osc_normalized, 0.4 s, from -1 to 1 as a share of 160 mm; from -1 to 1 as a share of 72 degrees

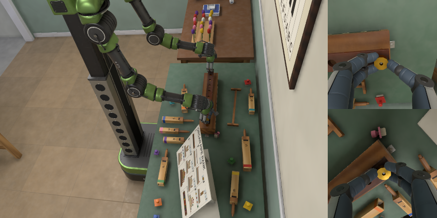R 534 -181 124, 0 0 -100, -56 -83 0, 13, tips 0 -16 143, 12 12 145, -12 16 146. L 531 276 123, 0 0 -100, 17 99 0, 13, tips 0 16 144, 12 -15 146, -12 -13 145. Base. Camera 634 -1222 1481, -21 62 -76, 98 16 -14

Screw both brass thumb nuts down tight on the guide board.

[0.003, -0.003, 0.000, 0.002, -0.002, -0.011, 1.00, 0.000, 0.000, 0.000, 0.000, 0.008, 0.007, 0.000, -0.011, -0.011, 0.001, -0.002, 0.000, 0.000, 0.000, 0.000, 0.99, 0.000, 0.000, 0.000, 0.000, 0.000, 0.000, 0.000, 0.000, 0.000, 0.000, 0.000, 0.000]
